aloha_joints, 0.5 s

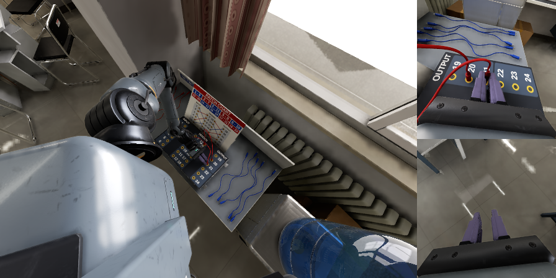R joints -2 3 -116 73 -35 -48 145, -278 33 820, -51 5 -86, -2 100 7, 24. L joints 28 63 -119 96 34 15 -142, 211 235 882, 40 -73 -56, -87 -49 0, 10. Torso joints 638. Base. Head 74 69. Camera 175 54 1745, 10 35 -93, 96 -27 0
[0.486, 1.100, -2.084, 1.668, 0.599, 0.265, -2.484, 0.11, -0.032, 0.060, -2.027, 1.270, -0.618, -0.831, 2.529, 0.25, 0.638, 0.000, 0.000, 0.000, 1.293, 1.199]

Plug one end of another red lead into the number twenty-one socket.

[0.476, 1.084, -2.079, 1.642, 0.605, 0.270, -2.475, 0.00, -0.031, 0.060, -2.027, 1.271, -0.618, -0.831, 2.529, 0.25, 0.638, 0.000, 0.000, 0.000, 1.293, 1.199]
